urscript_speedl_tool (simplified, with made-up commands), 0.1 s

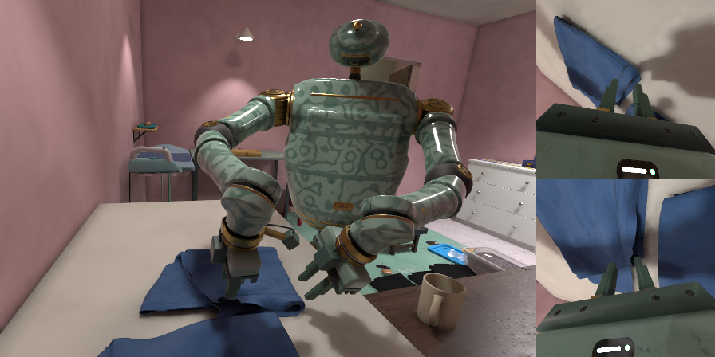R -52 314 467, -17 93 33, 30 37 -88, 31. L 102 321 484, -47 82 33, 29 50 -82, 27. Base. Camera 1227, 2 22 97, 100 -7 0

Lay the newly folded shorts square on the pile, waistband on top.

right: speedl(in_tool([0.000, 0.000, -0.111, 0.00, 0.00, 0.00]), a=5)
right: rq_move(158)
left: speedl(in_tool([-0.001, -0.002, -0.087, -0.03, 0.00, -0.02]), a=5)
left: rq_move(185)
set_base([0.000, 0.000, 0.00])
